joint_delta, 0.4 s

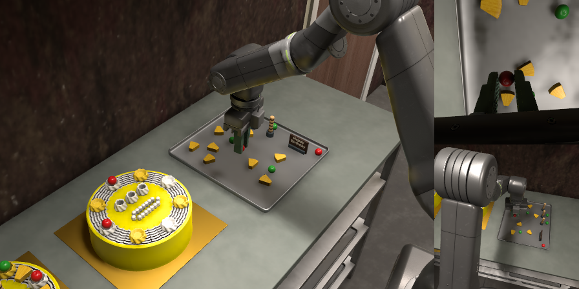R joints 11 48 78 0 54 -12, 588 -169 86, 0 0 -100, 2 -100 0, 19. Torso joints 438. Base. Camera 206 617 813, 38 -67 -64, -85 -52 3

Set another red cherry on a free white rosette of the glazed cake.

R401457532502513598499 B500500500
